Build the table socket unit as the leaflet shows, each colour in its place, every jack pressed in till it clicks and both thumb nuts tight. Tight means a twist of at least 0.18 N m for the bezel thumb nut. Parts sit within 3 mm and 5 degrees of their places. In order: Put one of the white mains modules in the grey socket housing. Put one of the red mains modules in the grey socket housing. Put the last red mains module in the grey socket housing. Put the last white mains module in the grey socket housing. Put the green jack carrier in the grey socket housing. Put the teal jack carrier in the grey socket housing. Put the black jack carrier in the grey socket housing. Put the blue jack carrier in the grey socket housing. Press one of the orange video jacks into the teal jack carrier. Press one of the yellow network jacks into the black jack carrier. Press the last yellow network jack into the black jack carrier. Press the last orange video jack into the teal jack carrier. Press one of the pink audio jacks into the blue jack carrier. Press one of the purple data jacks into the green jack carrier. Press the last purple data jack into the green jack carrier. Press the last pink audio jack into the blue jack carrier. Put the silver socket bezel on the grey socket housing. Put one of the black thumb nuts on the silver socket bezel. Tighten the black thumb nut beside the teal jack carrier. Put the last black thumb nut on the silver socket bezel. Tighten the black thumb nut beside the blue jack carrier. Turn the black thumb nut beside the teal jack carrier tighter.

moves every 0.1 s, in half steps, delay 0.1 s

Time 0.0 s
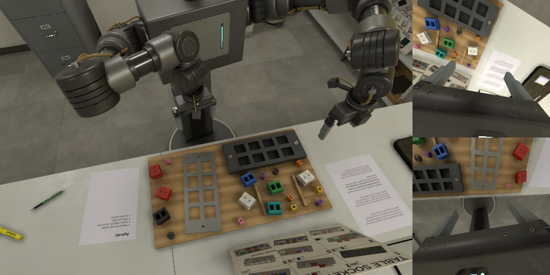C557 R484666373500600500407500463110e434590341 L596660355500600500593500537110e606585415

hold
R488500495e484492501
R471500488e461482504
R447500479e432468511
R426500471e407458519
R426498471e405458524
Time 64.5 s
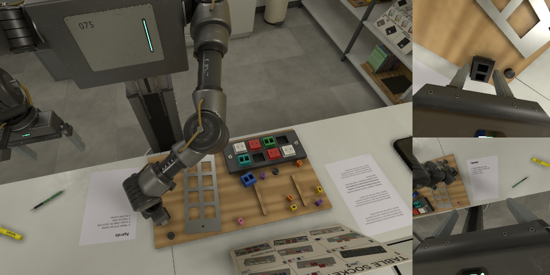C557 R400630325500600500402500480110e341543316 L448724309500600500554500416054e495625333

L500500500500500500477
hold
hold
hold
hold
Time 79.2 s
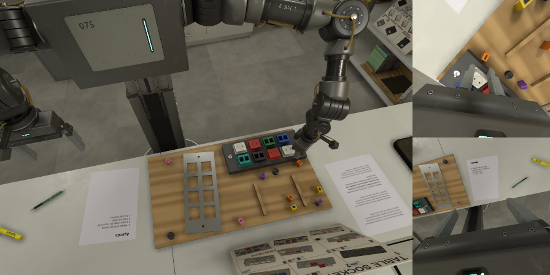C557 R400630325500600500402500480110e341543316 L585716364500600500421500439029e590601403

L505514490500516500500
L501508497
L500502500
hold
hold
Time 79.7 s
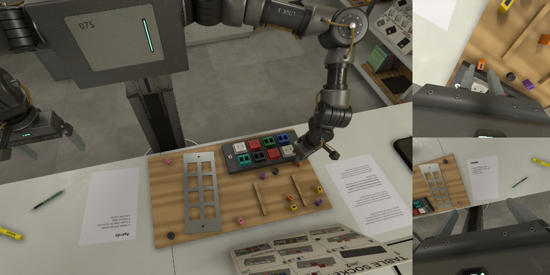C557 R400629325500600500402500480110e341543316 L586719361500600501414500448029e590602401

L500514500
L500530500
L498532501
L500524500
L501516502
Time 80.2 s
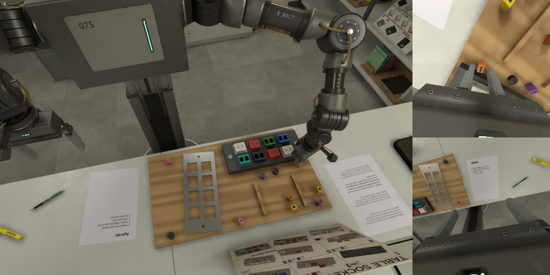C557 R400630325500600500402500480110e341543316 L586724361500600501414500448029e589605398

L500510500
L498506501
hold
hold
L500498500500500500479
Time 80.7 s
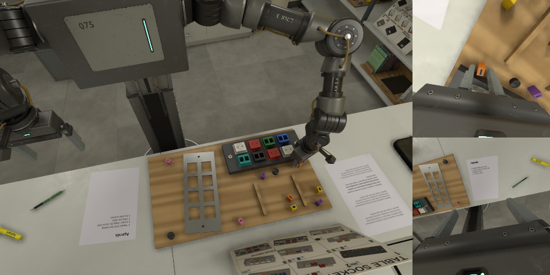C557 R400630325500600500402500480110e341543316 L586726361500600500414500448029e588606398

hold
hold
hold
hold
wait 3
L500488500
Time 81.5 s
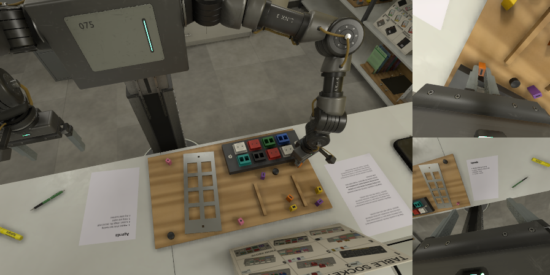C557 R400630325500600500402500480110e341543316 L586726361500600500414500448014e588606398

L500472500
L500448500
L498432501
L484436501500504500500
L465452503500506500500
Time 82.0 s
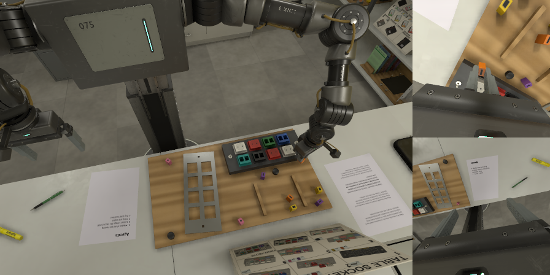C557 R400630325500600500402500480110e341543316 L586714361500600500414500448014e590601403

L438472503500512500500
L411488505500516500500e498498488
L391498508500520500500e494502468
L383500508500522500500
L377500510501522502500
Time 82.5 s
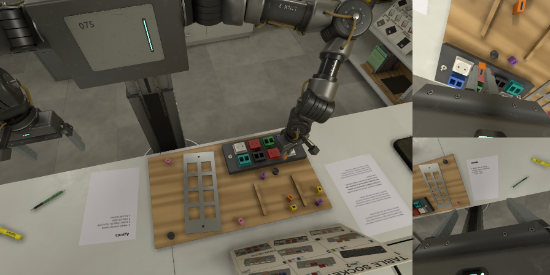C557 R400629325500600500402500480110e341543316 L562709363501600499407501463014e590599400

L379502510501522502500
L389506506500520500500
L400512509502518499500e466532421
L428514506501512502500e470522438
L457514503501508502500e477518461
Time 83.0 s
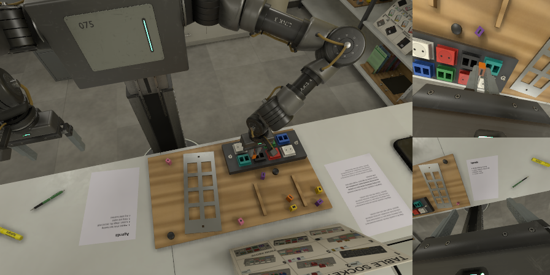C557 R400630325500600500402500480110e341543316 L536711365501600500402501478014e584605385

L482508502
hold
L500500500
hold
hold
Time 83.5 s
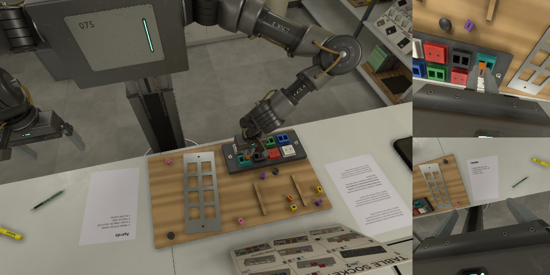C557 R400629325500600500402500480110e341543316 L532712365500600500402500480014e581607380

L500504500
L501510502
L501514502
L500514500
L500518500
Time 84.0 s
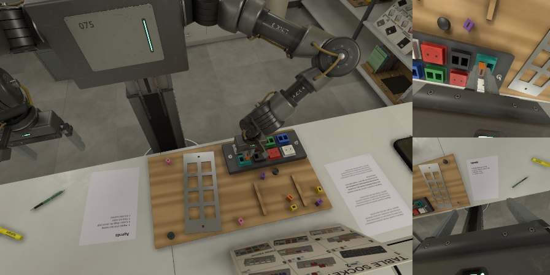C557 R400629325500600500402500480110e341543316 L532715366500600500402500480014e581609380

L500522500
L498524501
L500522500
L500516500
L500514500
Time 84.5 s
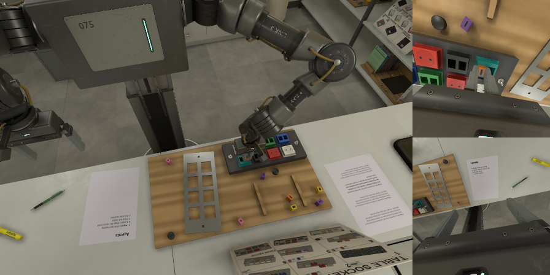C557 R400629325500600500402500480110e341543316 L532720365500600500402500480014e580612380

hold
L500512500
L500502500
L500492500
L500490500
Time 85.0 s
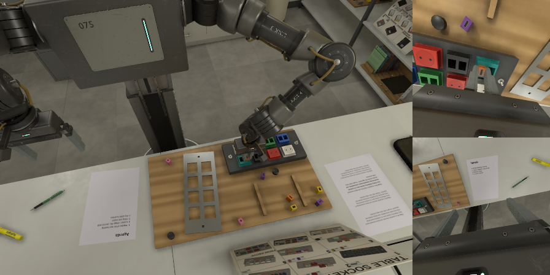C557 R400630325500600500402500480110e341543316 L532719365500600500402500480014e580612380

hold
hold
hold
hold
L500506500
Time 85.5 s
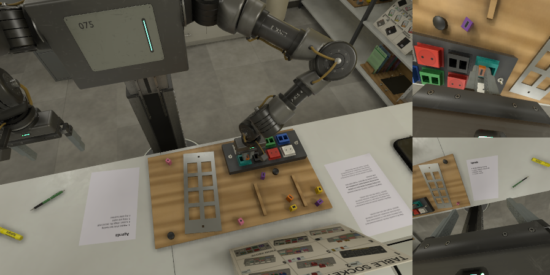C557 R400629325500600500402500480110e341543316 L532718365500600500402500480014e580611380

L500510500500500500515
L498506501500500500509
hold
L500502500
L502498499
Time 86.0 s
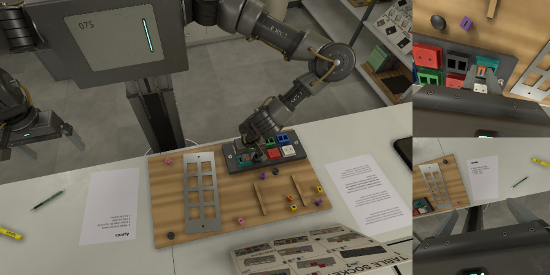C557 R400629325500600500402500480110e341543316 L532720365500600500402500480023e580612380

L500486500
L501474497500500500511
L512464486
L525460467499498498500
L546472441500496500500e505464496
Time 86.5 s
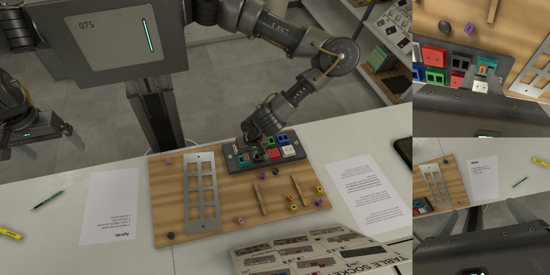C557 R400629325500600500402500480110e341543316 L534714363500600500402500480033e581609381

L563488417500494500500e501470489
L576498404500492500500e498478486
L581500394500492500500
L583500393500492500500
L580500396500492500500
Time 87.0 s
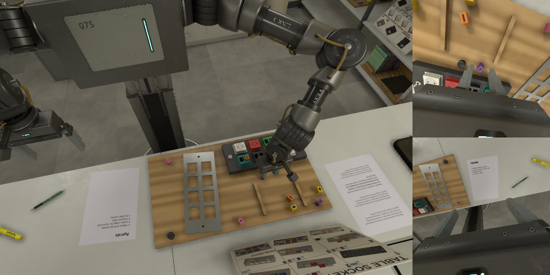C557 R400629325500600500402500480110e341543316 L552712340500600500404500474034e581602378

L578498402499492498500
L571502408499492498500
L555520428
L536536455497496499500
L519540479
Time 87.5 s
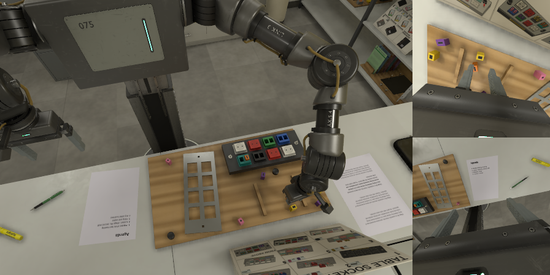C557 R400630325500600500402500480110e341543316 L570714317500600501405500468034e573604365

L506534494499500498500
L500520500
hold
hold
hold
L500510500
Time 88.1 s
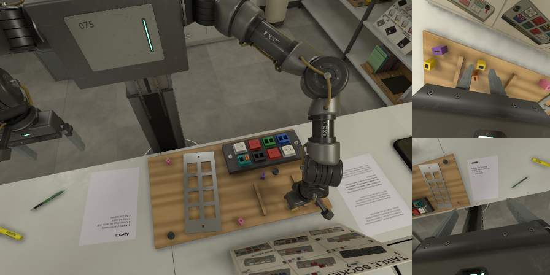C557 R400630325500600500402500480110e341543316 L571720315500600500405500468034e569610362

L501522502
L499526503
L498522501
L500516500
L502510499
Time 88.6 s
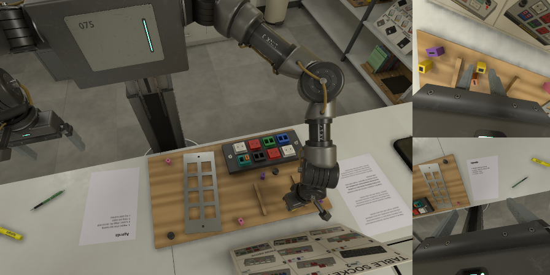C557 R400630325500600500402500480110e341543316 L571725315500600500405500468034e567614361

hold
L498502501
L498500501500500500478
L500500500
hold
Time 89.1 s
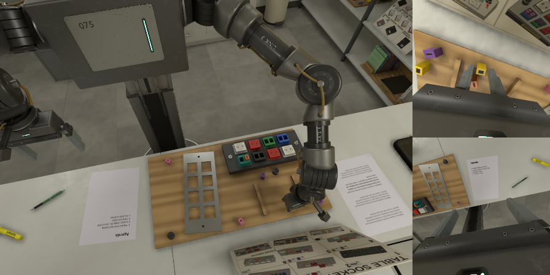C557 R400630325500600500402500480110e341543316 L571726315500600500405500468028e567614361

hold
hold
hold
hold
L500500500500500500490
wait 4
L500486500
L500470500
L500444500e522454510
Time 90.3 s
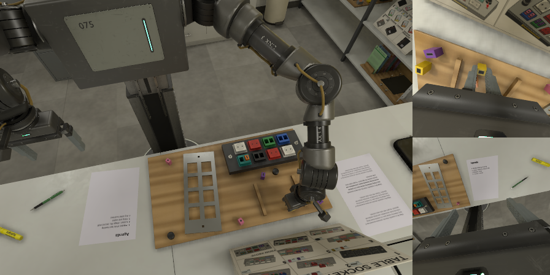C557 R400630325500600500402500480110e341543316 L571725315500600500405500468019e567614361

L499424503500498500500e528440516
L494424513500490500500
L485438526501480502500
L472464551501460502500
L461486574501442502500
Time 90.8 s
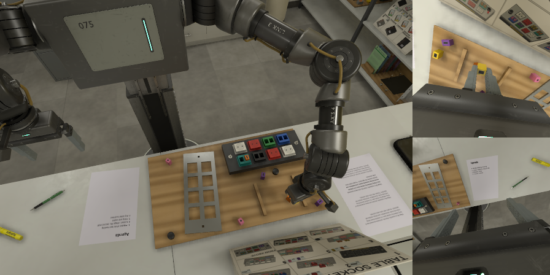C557 R400630325500600500402500480110e341543316 L570708318500600499408500461019e575601367

L449498596502428499500
L442500607502418499500e534504567
L439500610501414502500e529506564
L439500610501412502500e523510560
L440500608501414502500e517512551
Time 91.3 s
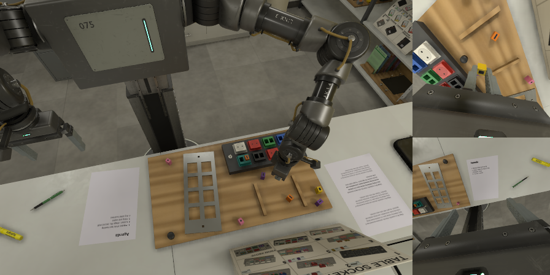C557 R400630325500600500402500480110e341543316 L555706345500600500458500409019e585602387

L443504603501418502500
L453514582501434502500
L465524562502450499500
L482530535502470499500
L492526513
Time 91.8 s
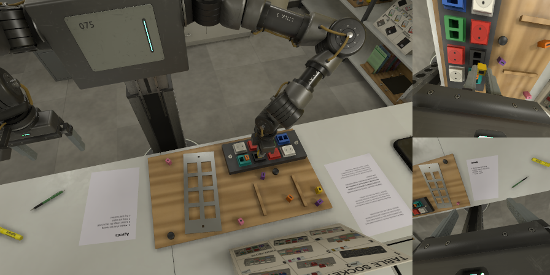C557 R400629325500600500402500480110e341543316 L543710367501600500517500402019e587607394

L499516503
hold
hold
hold
L500502500
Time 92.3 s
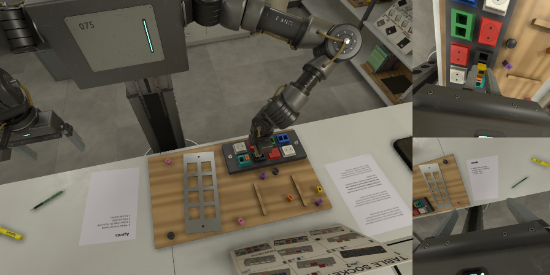C557 R400629325500600500402500480110e341543316 L543713368500600500519500402019e587609394

L499508498500498500500
L500512500
L500514500
L500518500
L498524501
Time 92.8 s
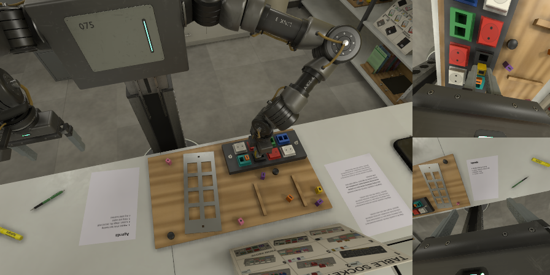C557 R400630325500600500402500480110e341543316 L543715368500600500520500402019e586611393

L500524500
L500520500
L500516500
L500512500
L500512500
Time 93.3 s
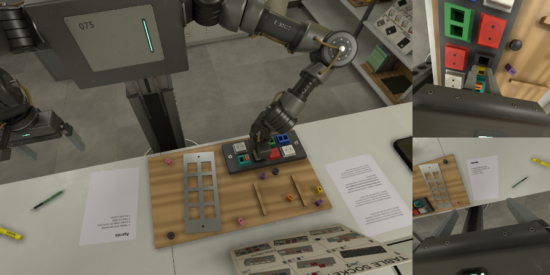C557 R399629325500600500402500480110e341543316 L542720368500600500520500402019e585613393

L500510500
L500500500
L500492500
L500490500
L501492502
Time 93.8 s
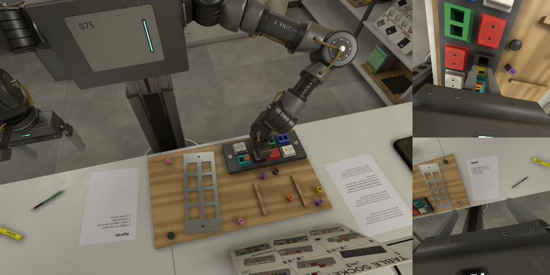C557 R400630324500600500402500480110e341543316 L543719367500600500520500402019e586612393

hold
hold
hold
L500506500
L498510501500500500515
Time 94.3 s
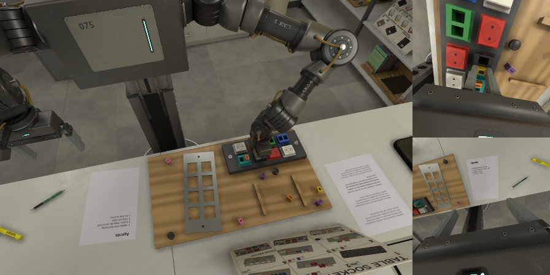C557 R400629325500600500402500480110e341543316 L543718368500600500520500402019e586612393

L498508501500500500509
hold
hold
L500498500
L500490500
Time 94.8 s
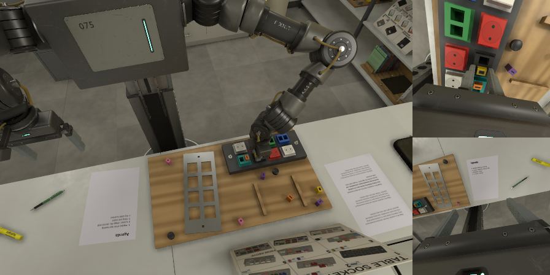C557 R400630325500600500402500480110e341543316 L542720368500600500520500402028e585613393

L502478499500500500506
L512464492e509470503
L526456483500502500500
L551468469
L574486455500502500500
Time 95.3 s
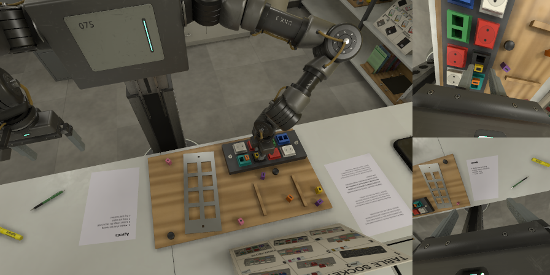C557 R400629325500600500402500480110e341543316 L545713366500600500520500402034e587608394

L591496443500504500500
L600500438
L603500435500502500500
L603498433500504500500
L601498436
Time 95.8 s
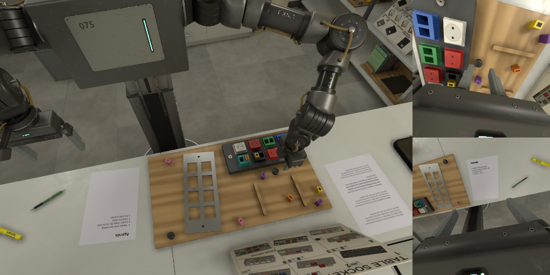C557 R400629325500600500402500480110e341543316 L569711351500600500517501402034e588604395

L601500436497504499500e486498456
L596502440
L584506448499502498500
L559522462
L538538475499502498500
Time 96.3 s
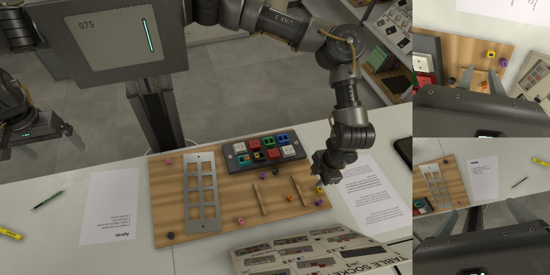C557 R400629325500600500402500480110e341543316 L596712334499600500514500401034e582606380

L518540490
L506532498
hold
L498506501
hold
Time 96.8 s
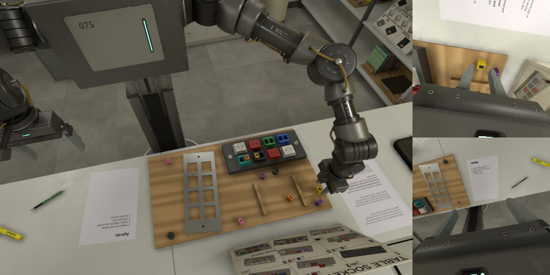C557 R400629325500600500402500480110e341543316 L599720332500600500513500401034e579612376

hold
L500512500
L498522501
L498526501
L500522500
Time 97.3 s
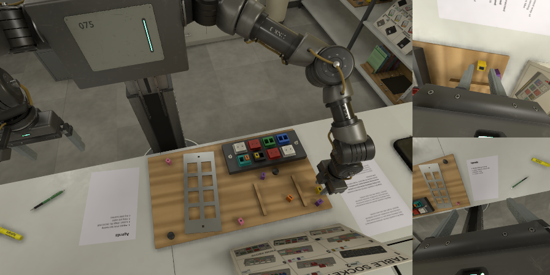C557 R400630325500600500402500480110e341543316 L599722332500600500513500401034e578613376

L500516500
L500510500
hold
hold
L500500500500500500478
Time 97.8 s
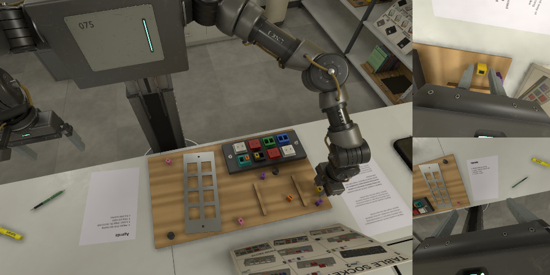C557 R400630325500600500402500480110e341543316 L599726332500600500513500401034e576617374

hold
hold
hold
hold
hold
L500486500500500500490
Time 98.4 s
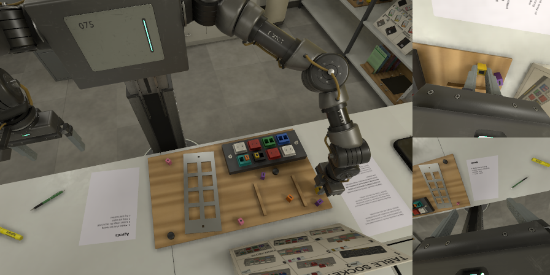C557 R400630325500600500402500480110e341543316 L599726332500600500513500401019e576617374

L500468500
L500442500
L496422501
L489422510
L475438521501498502500
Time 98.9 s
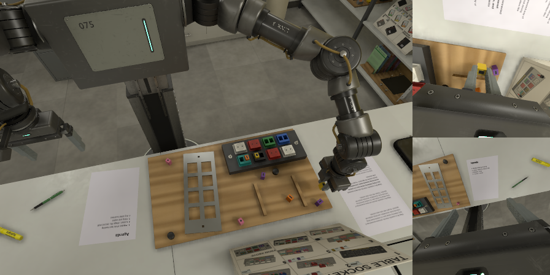C557 R400630325500600500402500480110e341543316 L599713332500600499513499401019e581608379

L449464537e527464546
L425484554502496499500e525476557
L406498566e521492558
L396500574501496502500e517496553
L394500574
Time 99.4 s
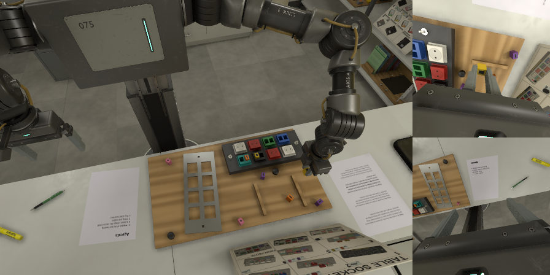C557 R400630325500600500402500480110e341543316 L578706347501600500516500401019e588600395

L394500574501496502500
L394502574
L401504570501496502500
L420514557
L439524545
